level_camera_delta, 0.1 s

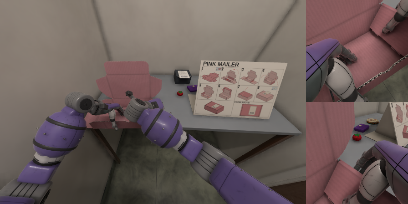R -5 425 400, -16 85 50, 90 -9 43, 56, tips 17 2 124, 21 74 126, 4 71 126, -13 74 122. L -169 444 321, 29 94 -20, -18 -16 -97, 92, tips 15 5 123, 21 -101 126, 4 -102 126, -13 -103 122. Base. Head 4 44. Camera 475, 0 69 72, 100 0 0

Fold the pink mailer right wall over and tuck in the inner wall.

R500505506506506493493t498501500i500494500m500494500r500494500 L504522493489501498500t499500501i500498499m500500500r497510503 B500500500
